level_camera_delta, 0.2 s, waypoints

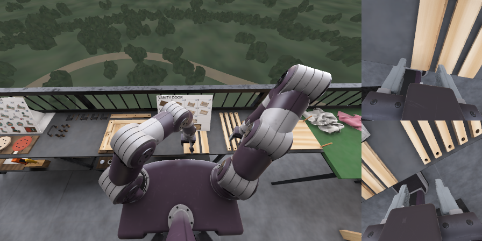R 348 713 301, 0 100 1, 95 1 -31, 53. L 46 829 321, -1 100 0, 100 1 1, 60. Base. Camera 908, 0 85 53, 100 0 0

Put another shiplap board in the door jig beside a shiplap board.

R499500500500499500500 L500547501500500500499 B500499500
